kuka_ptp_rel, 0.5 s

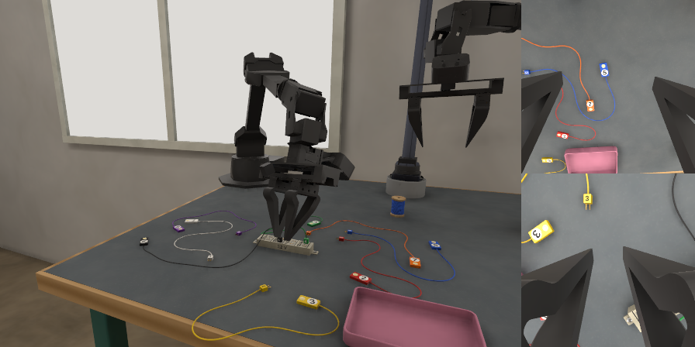R joints 41 40 62 -16 64 -106, 532 -124 64, 35 -2 -94, -44 -89 -14, 22. L joints 59 22 67 1 94 60, 290 77 185, -4 4 -100, 0 100 4, 66. Camera 944 67 258, -85 -48 -22, -49 87 -1

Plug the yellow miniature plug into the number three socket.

R: PTP_REL {A1 -10.08, A2 13.52, A3 -25.10, A4 21.20, A5 11.35, A6 -11.18}
